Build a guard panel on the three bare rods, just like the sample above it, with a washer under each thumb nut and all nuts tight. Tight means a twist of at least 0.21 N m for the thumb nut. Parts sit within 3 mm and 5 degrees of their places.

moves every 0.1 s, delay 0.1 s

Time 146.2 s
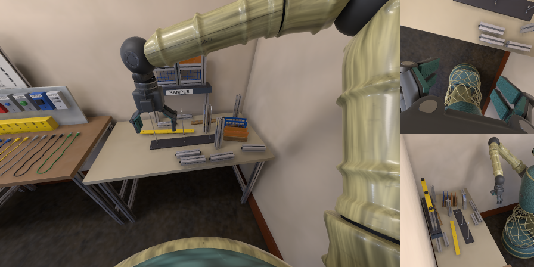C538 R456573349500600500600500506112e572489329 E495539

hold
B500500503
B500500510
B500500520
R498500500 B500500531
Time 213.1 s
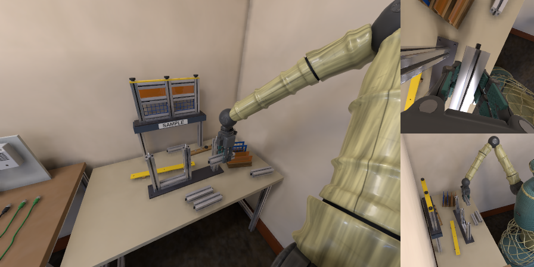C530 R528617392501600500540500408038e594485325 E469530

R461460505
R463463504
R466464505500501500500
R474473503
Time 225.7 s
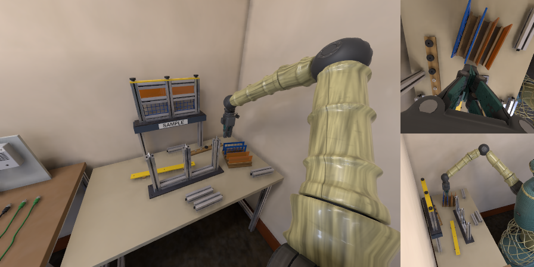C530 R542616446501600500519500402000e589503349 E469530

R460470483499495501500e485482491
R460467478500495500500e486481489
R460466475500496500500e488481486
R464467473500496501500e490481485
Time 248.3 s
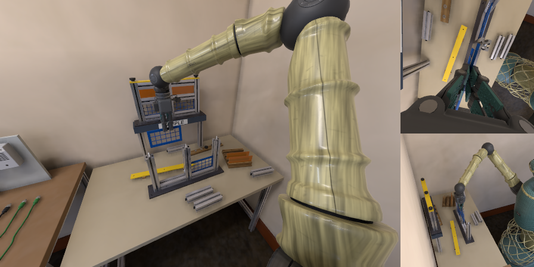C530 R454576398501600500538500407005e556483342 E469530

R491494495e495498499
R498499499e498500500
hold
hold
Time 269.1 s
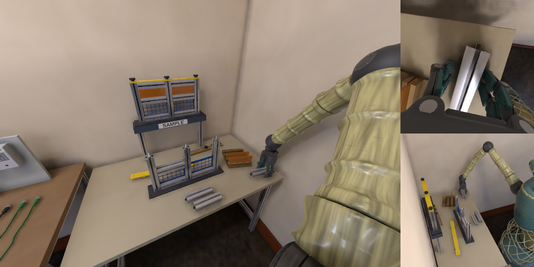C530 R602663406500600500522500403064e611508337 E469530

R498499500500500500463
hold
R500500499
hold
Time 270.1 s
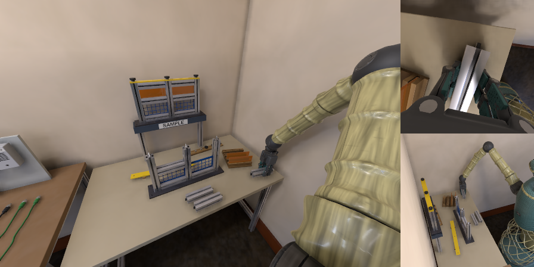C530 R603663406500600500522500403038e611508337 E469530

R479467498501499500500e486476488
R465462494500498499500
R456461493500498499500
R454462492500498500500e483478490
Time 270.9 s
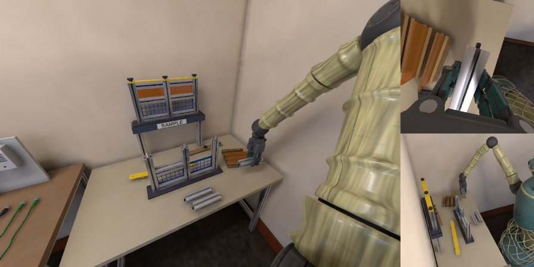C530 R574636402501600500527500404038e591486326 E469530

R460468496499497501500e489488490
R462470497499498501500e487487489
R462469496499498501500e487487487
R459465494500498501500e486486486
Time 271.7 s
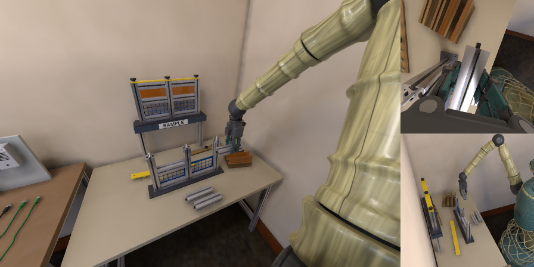C530 R539608400501600500533500406038e578472317 E469530

R454475493500498501500e491496497
R451476493500497501500e506505505
R453480494e517513514
R457483496500498501500e514514517
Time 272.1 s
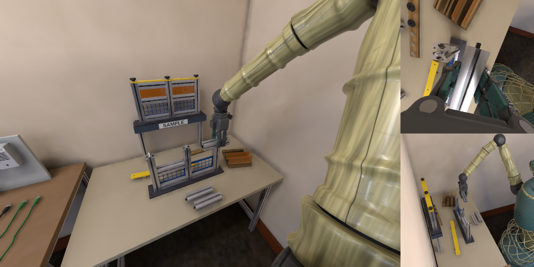C530 R521598398501600501536500407038e573470316 E469530

R468487497e509511514
R477490496500499501500e509510511
R489494497e508508508
hold
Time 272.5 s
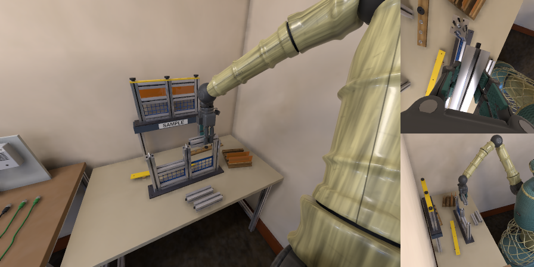C530 R505592396501600501538500408038e578474321 E469530

hold
R499499500
R498499500
R500503507
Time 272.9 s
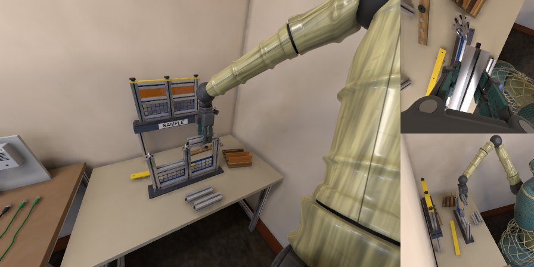C530 R503592396500600500539500408038e578475322 E469530

R501507515
R500511521
R499512522
R499511519
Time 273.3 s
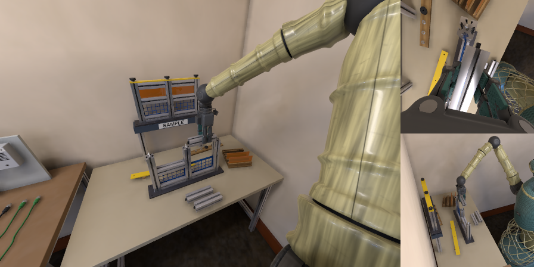C530 R503595402500600500539500408038e577478327 E469530

R500510514e492506511
R500508507
R499506501
R499506499
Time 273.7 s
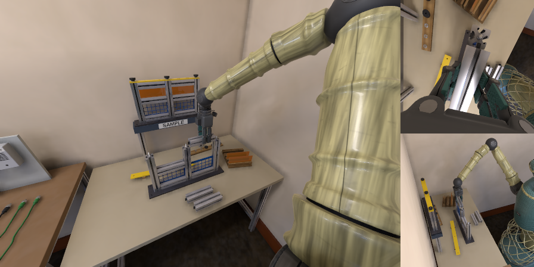C530 R503599408500600500539500408038e574481333 E469530

R499507499
R500508500
R500508500
R500504499
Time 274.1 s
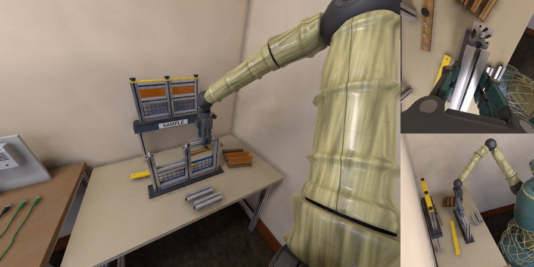C530 R503603408500600500539500408038e574482334 E469530

hold
R499498499
hold
R500501500
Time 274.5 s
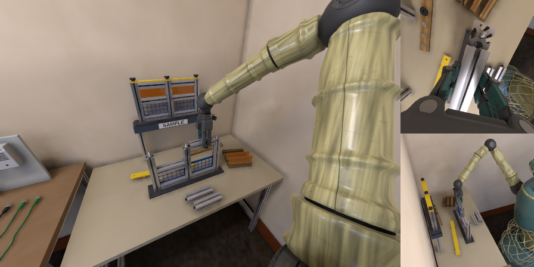C530 R503605408500600501539500408038e574482335 E469530

R500509500499500500500
R500519499e494506510
R499531500e490508514
R499539500e488512518
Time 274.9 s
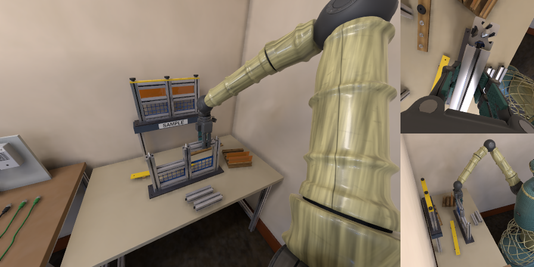C530 R503608409500600500539500408038e572484338 E469530

R500539499e489513518
R500534499e490512516
R500524499e493509512
R500516499e495507508
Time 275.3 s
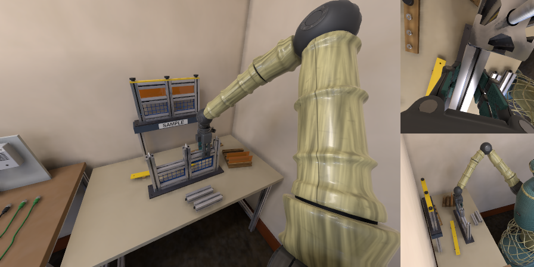C530 R503625408500600499539499408038e567489345 E469530

R500510499
R499508499
hold
hold
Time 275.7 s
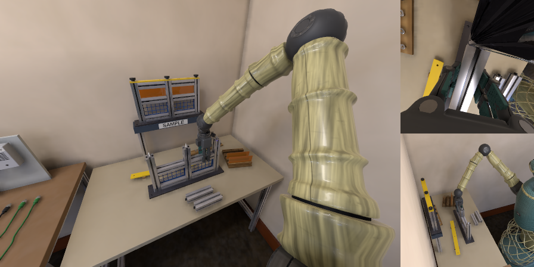C530 R503633408500600500539500408038e565491348 E469530

R500500500
R500501500500500500516
hold
hold
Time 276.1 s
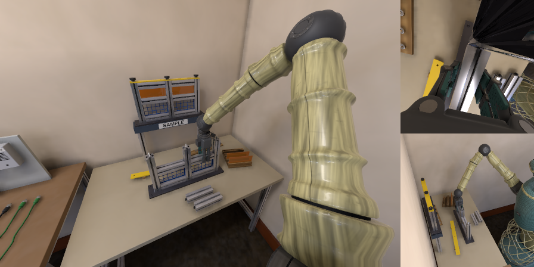C530 R503633409500600500539500408043e565491349 E469530

hold
R500498499
R500489499
R500477499
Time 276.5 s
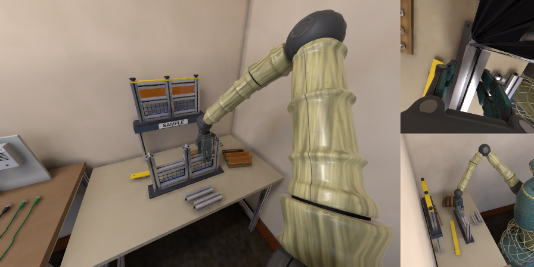C530 R503633408500600500539500408054e566491348 E469530

R500463499e511487483
R503458495500501500495e513484478
R512473481499502500500e516484476
R522495467499503500490
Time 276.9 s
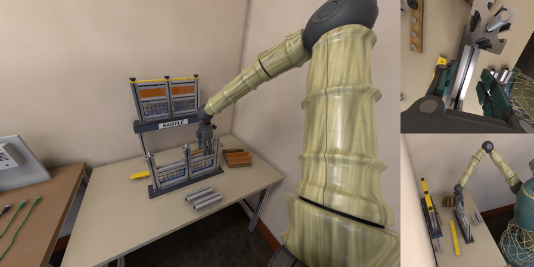C530 R504617407500600500538500407051e571486341 E469530

R529509464500505500500
R534513468500505499496e517491480
R541515481500506499500e519497485
R545516497499506500497e522504492
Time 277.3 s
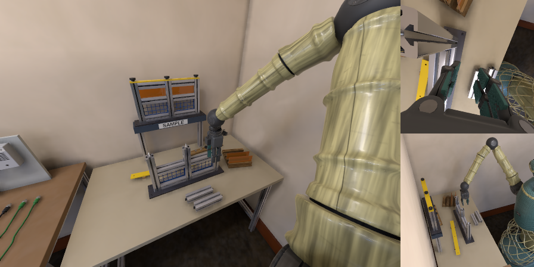C530 R515620393500600500533500405040e579481331 E469530

R544516513499505500500e522510501
R541514525500505499500e520514507
R538512530500505499500e518516510
R538512532500504499495e517517510
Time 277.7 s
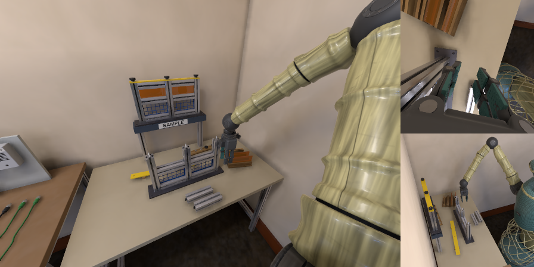C530 R536627398499600499523500403037e589485330 E469530

R539512533500504499500e516518510
R538512533500505499500e516518510
R537511532501505499500e515519510
R537511531501504499496e514519510
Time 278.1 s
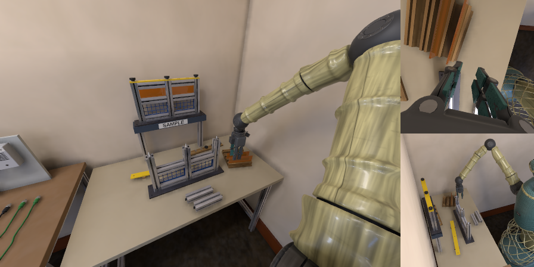C530 R554632412499600499517499401032e597494334 E469530

R536511530501504500500e512519510
R532510528501504500500
R524507521
R516505513501501499500
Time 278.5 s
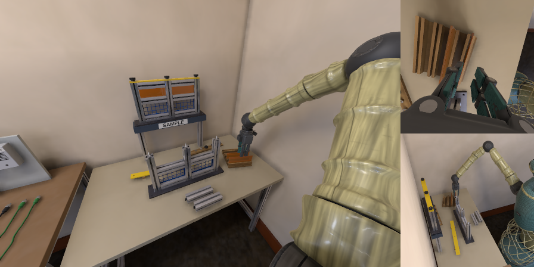C530 R569637424499600499511499401028e604502338 E469530

R507502506500501499500
R501499502
hold
hold
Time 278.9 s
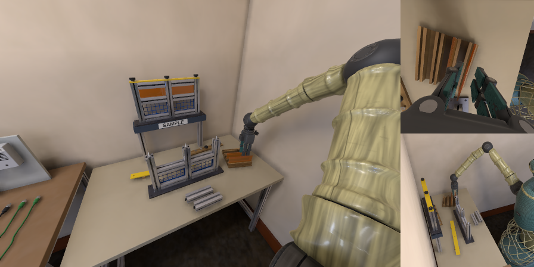C530 R572638427500600499510499401028e606505339 E469530

R499508499501500500500
R499518500e495504508
R499523500501500500500e494507511
R499524500
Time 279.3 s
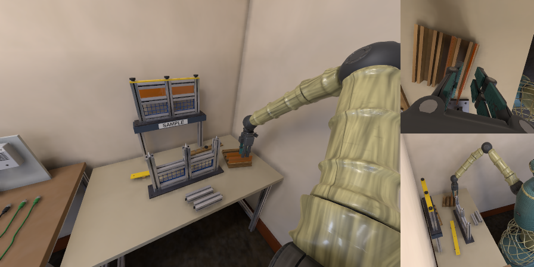C530 R572643427500600500510500401028e605506341 E469530

R500520499
R500513499
R499506499
hold
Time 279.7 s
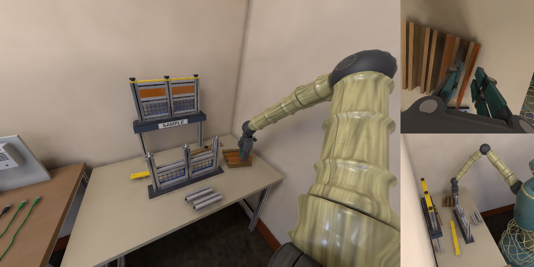C530 R572651427500600500510500401028e604510345 E469530

R498499500
R499499500500500500472
hold
hold
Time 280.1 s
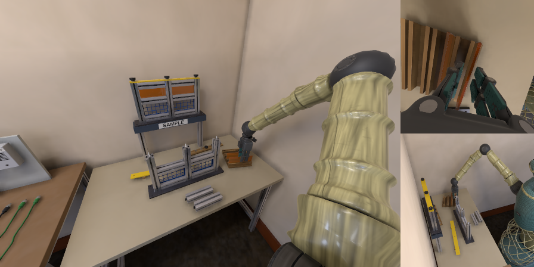C530 R572651427500600500510500401018e604511345 E469530

R500499499
hold
hold
R500489500
R499478499
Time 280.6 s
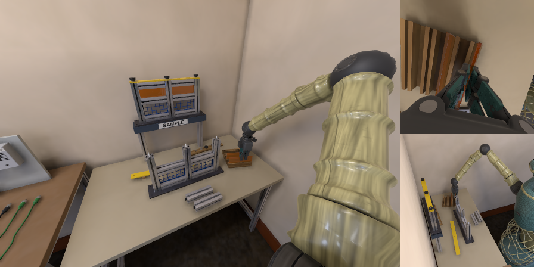C530 R572651427500600500510500401005e604511345 E469530

R495470494e498482486
R490467489500499499500
R481467479500497499500
R474469470500496500500
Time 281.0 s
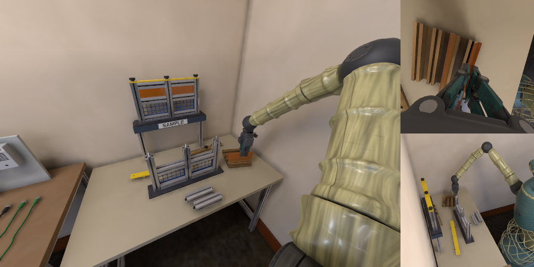C530 R569640425500600501511501401005e603503339 E469530

R470469469500496500500e492474479
R468469471499495500500e489475480
R466469476499495500500e489479483
R464468479499496500500e490481484
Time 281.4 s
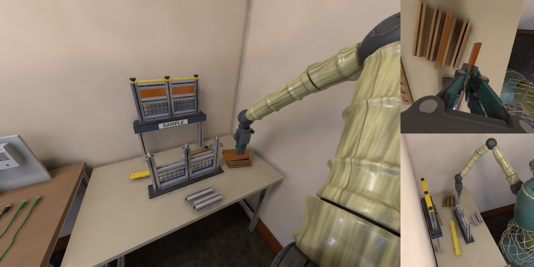C530 R557627413500600501517501402005e600492330 E469530

R462467483499496500500e488483487
R460467487499495501500e487485490
R459467490499495501500
R459467491499495500500
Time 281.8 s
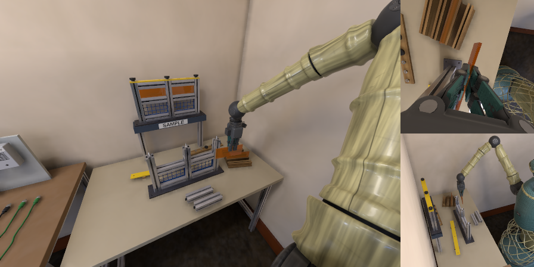C530 R541613406500600501524501403005e594484324 E469530

R459467492500495500500
R459467492500496501500e484488494
R459467491499496501500e483489494
R459467491499495501500e483490496
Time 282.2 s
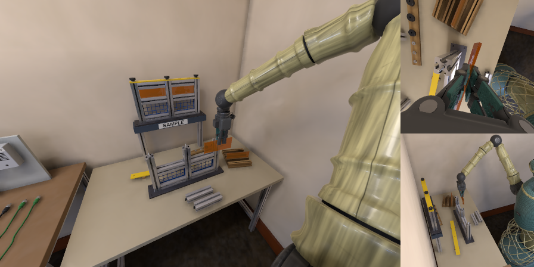C530 R523599402501600501531501405005e587478321 E469530

R461469492500495500500e486493498
R465472493500496500500e500503505
R474479495e512513511
R483486498499498501500e513514512
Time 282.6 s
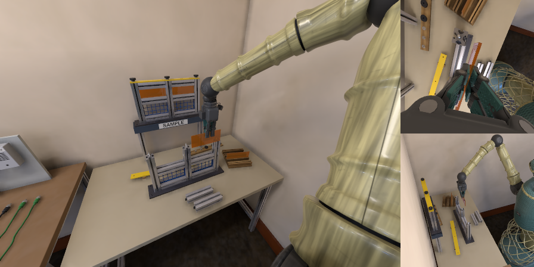C530 R507585399501600501537500407005e582476321 E469530

R491493499e509509508
Re504503503
hold
hold
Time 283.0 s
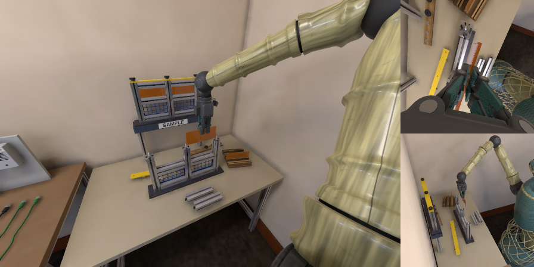C530 R502581399500600500539500408005e585479324 E469530

hold
hold
R500499499
R500500499
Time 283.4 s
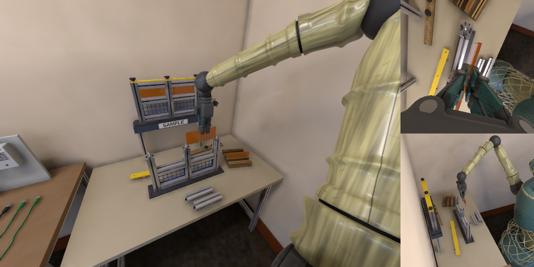C530 R502581399500600500539500408005e585479324 E469530

hold
hold
hold
R500503506
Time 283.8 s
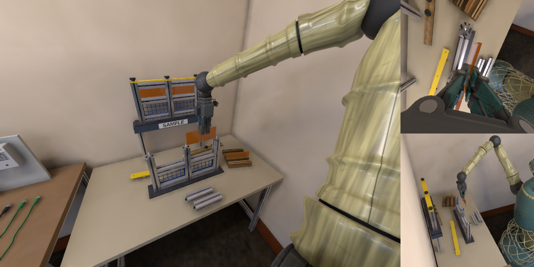C530 R502582399500600500539500408005e585479324 E469530

R501508514
R501513520
R501514520
R501512514501500500500
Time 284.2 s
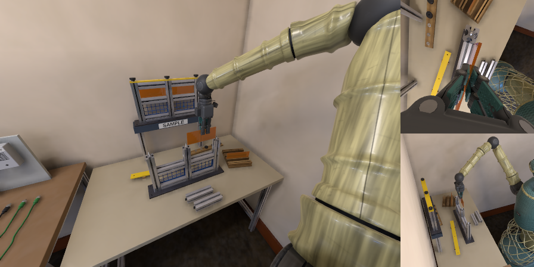C530 R503585404500600499539499408005e584482328 E469530

R500510508
R500508503
R500506500
R500506499
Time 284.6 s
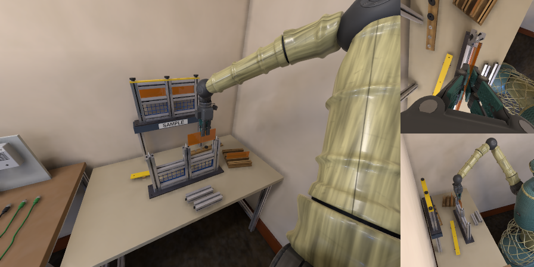C530 R503590408500600500539500408005e583484332 E469530

R499507499
hold
hold
hold
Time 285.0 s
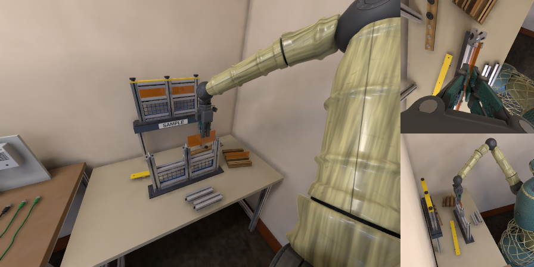C530 R503593408500600500539500408005e583485333 E469530

hold
R500500500
R500507500e497499502
R500518500499501500500e494502507
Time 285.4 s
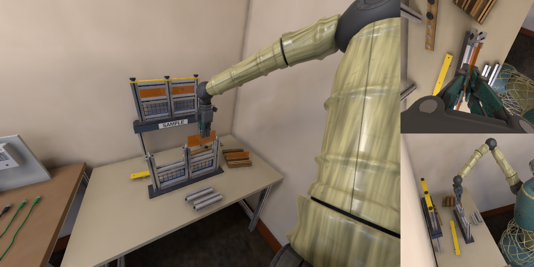C530 R503593408500600500539500408005e583485333 E469530

R499530500e493507512
R500540500e493511515
R501538500e493510515
R500527499e495507511
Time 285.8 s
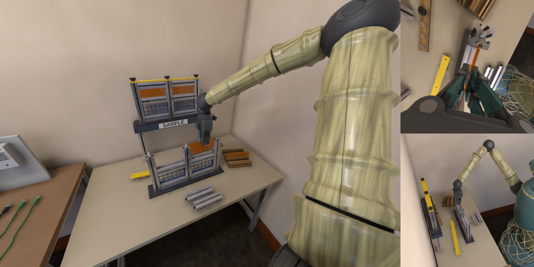C530 R503607408500600499538499407005e580487338 E469530

R499517499e496505507
R500512499
R500508500
hold
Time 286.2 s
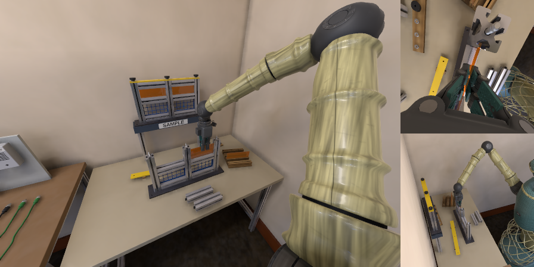C530 R503615408500600499538499408005e578490342 E469530

hold
R499499499
hold
hold
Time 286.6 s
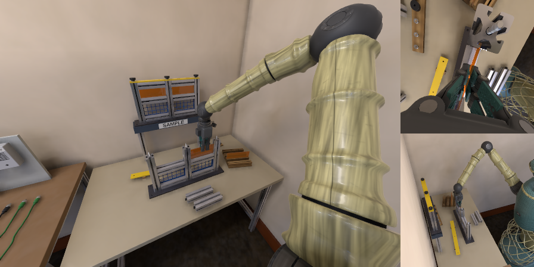C530 R503616409500600499538499407005e578490343 E469530

R500499500500500500516
hold
hold
R500500499
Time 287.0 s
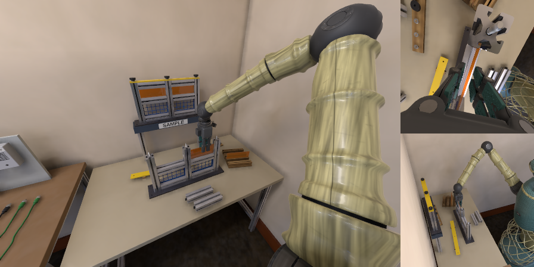C530 R503615409500600499538499407021e578490343 E469530

R500498499
R500489500
R499479502
R498475512500501500500
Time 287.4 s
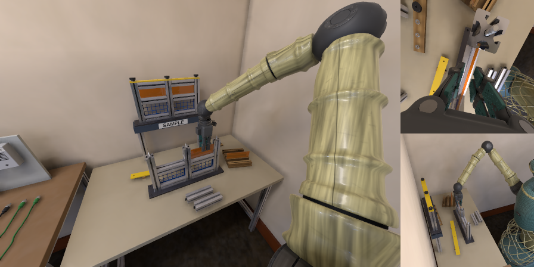C530 R503614408500600499538499407022e579490342 E469530

R496477526500502500505e494500503
R496488540500503500500e486506513
R498499547500504500503e484513521
R509507546500505500500
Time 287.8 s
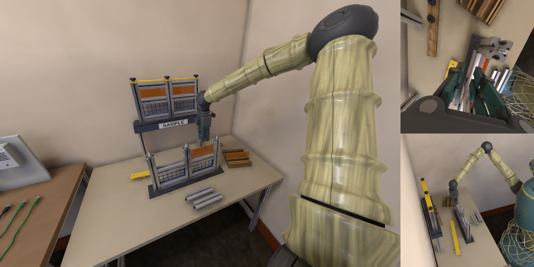C530 R502605419500600500535500406022e577490343 E469530

R521512540500505500500
R533517528501505500500
R540520516501505500500e517511503
R544521507501504500500
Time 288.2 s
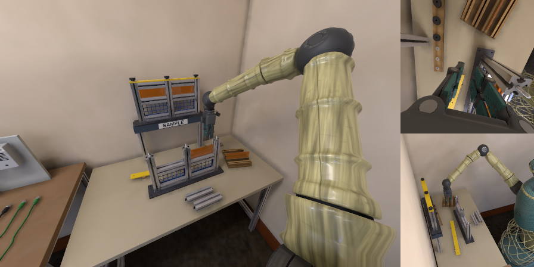C530 R513611437500600499527499404025e577499351 E469530

R545521503501504499500
R546521502501504499504
R546522501500504500500e525510495
R546522501500504500500
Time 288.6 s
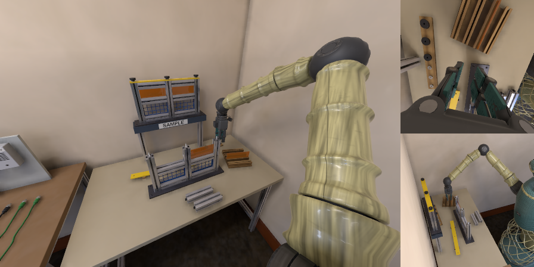C530 R534621438500600500521500402029e588503350 E469530

R545520501500504499500
R546521501500504499500
R545521502501504500500e522512495
R543520502501503500503
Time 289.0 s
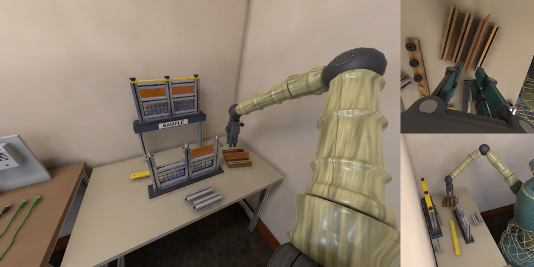C530 R554630438499600499515499401029e600509347 E469530

R539517501500503499500
R529513501500503499500
R519508501500502499496
R509504500
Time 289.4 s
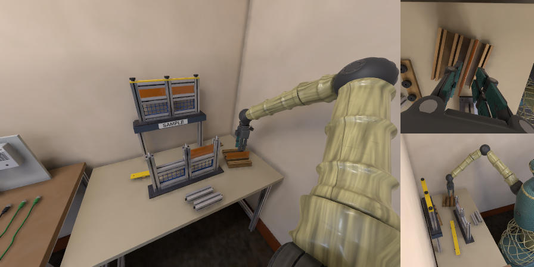C530 R569637439499600500511500401032e608514345 E469530

hold
hold
hold
hold
